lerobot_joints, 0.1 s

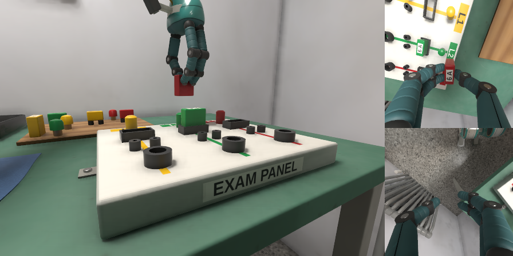R joints 151 98 -98 116 -64 96 139, 429 -305 161, -1 2 -100, 1 100 2, 34, tips 0 -26 145, 12 25 146, -12 25 147. L joints 124 59 -67 90 -79 102 115, 549 133 129, 0 0 -100, 59 81 0, 13, tips 0 16 145, 12 -14 146, -12 -13 147. Torso joints 326. Base. Head 14 12. Camera 178 23 101, 95 24 -20, 25 -97 0
{"right_j1.pos": 150.7, "right_j2.pos": 98.1, "right_j3.pos": -98.3, "right_j4.pos": 116.4, "right_j5.pos": -64.3, "right_j6.pos": 95.9, "right_j7.pos": 139.2, "right_grip.pos": 27, "right_thumb_x.pos": 0.0, "right_thumb_y.pos": -26.1, "right_thumb_z.pos": 145.4, "right_index_x.pos": 11.5, "right_index_y.pos": 24.9, "right_index_z.pos": 146.4, "right_middle_x.pos": -11.5, "right_middle_y.pos": 25.2, "right_middle_z.pos": 146.5, "left_j1.pos": 123.8, "left_j2.pos": 58.6, "left_j3.pos": -67.3, "left_j4.pos": 89.9, "left_j5.pos": -78.9, "left_j6.pos": 102.5, "left_j7.pos": 114.7, "left_grip.pos": 10, "left_thumb_x.pos": 0.0, "left_thumb_y.pos": 16.2, "left_thumb_z.pos": 144.8, "left_index_x.pos": 11.5, "left_index_y.pos": -13.7, "left_index_z.pos": 146.3, "left_middle_x.pos": -11.5, "left_middle_y.pos": -13.2, "left_middle_z.pos": 146.6, "t1.pos": 325.8, "forward.pos": 0.0, "left.pos": 0.0, "turn_left.pos": 0.0, "pan.pos": 14.3, "tilt.pos": 11.6}

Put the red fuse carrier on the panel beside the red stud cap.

{"right_j1.pos": 150.7, "right_j2.pos": 98.1, "right_j3.pos": -98.3, "right_j4.pos": 116.5, "right_j5.pos": -64.3, "right_j6.pos": 95.8, "right_j7.pos": 139.2, "right_grip.pos": 27, "right_thumb_x.pos": 0.0, "right_thumb_y.pos": -25.9, "right_thumb_z.pos": 145.0, "right_index_x.pos": 11.5, "right_index_y.pos": 24.8, "right_index_z.pos": 146.4, "right_middle_x.pos": -11.5, "right_middle_y.pos": 25.4, "right_middle_z.pos": 146.5, "left_j1.pos": 124.8, "left_j2.pos": 53.4, "left_j3.pos": -67.3, "left_j4.pos": 88.1, "left_j5.pos": -79.3, "left_j6.pos": 102.1, "left_j7.pos": 113.7, "left_grip.pos": 0, "left_thumb_x.pos": 0.0, "left_thumb_y.pos": -0.5, "left_thumb_z.pos": 137.5, "left_index_x.pos": 11.5, "left_index_y.pos": -1.9, "left_index_z.pos": 141.7, "left_middle_x.pos": -11.5, "left_middle_y.pos": -0.9, "left_middle_z.pos": 141.7, "t1.pos": 326.0, "forward.pos": 0.0, "left.pos": 0.0, "turn_left.pos": 0.0, "pan.pos": 14.1, "tilt.pos": 11.6}
